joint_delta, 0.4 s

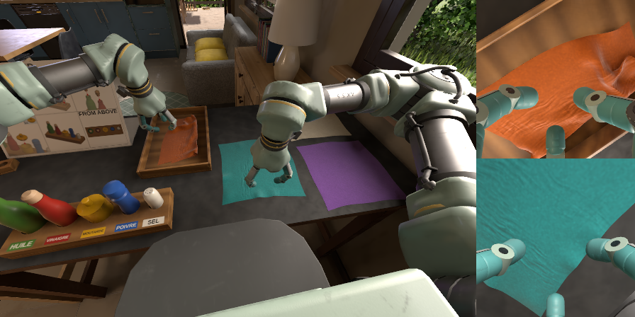R joints 97 38 -89 134 -125 110 61, 381 -137 69, 13 0 -99, -99 1 -13, 61, tips 0 -38 147, 33 19 147, -34 19 147. L joints 101 29 -95 82 -121 95 24, 629 156 99, 26 -4 -96, 97 0 26, 36, tips 0 26 146, 23 -13 146, -23 -13 146. Torso joints 237. Base. Head -10 48. Camera 104 -14 471, 65 -12 -75, -17 -98 0

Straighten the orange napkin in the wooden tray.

R500500500500500500500499t500500500i500500500m500500500 L483529485591490516553500t500500500i500500500m500500500 B500500500 E500500
